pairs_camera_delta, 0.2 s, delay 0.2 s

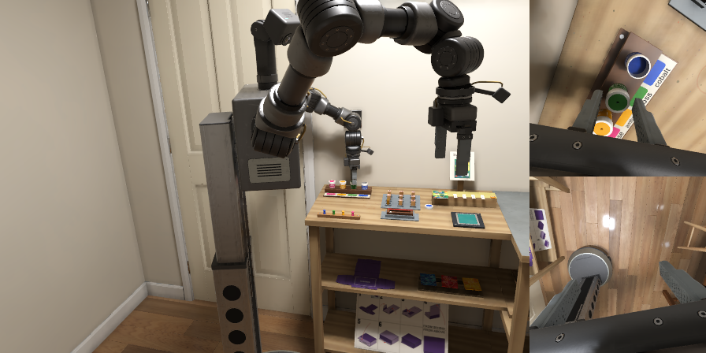R 385 -33 870, 8 94 32, -5 32 -95, 110. L 428 18 2016, 8 95 32, -6 32 -94, 42. Base. Camera 1611, -8 -94 -32

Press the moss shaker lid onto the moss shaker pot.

R: position x=+0 y=+0 z=+0 | L: position x=-2 y=-10 z=-4 rotation rx=+0.1 ry=+0.0 rz=-0.1 | base forward=+0 left=+0 turn_left=+0.0
